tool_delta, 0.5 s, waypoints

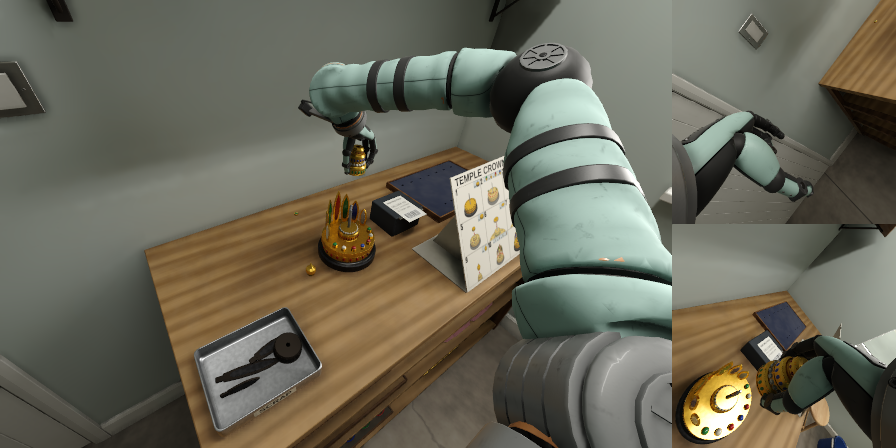R 64 310 587, -2 100 0, 73 1 68, 41, tips 13 11 104, 20 64 105, 6 65 105. L -493 253 49, 0 100 0, 43 0 -90, 46, tips 13 1 104, 13 -80 105, 5 -37 62. Base. Head -35 35. Camera 592, 3 63 77, 100 -5 0

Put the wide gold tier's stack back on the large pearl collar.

R504505617499499516485t501517497i499490498m500492498 L500500500500500500501t500500500i500500500m500500500 B500500500
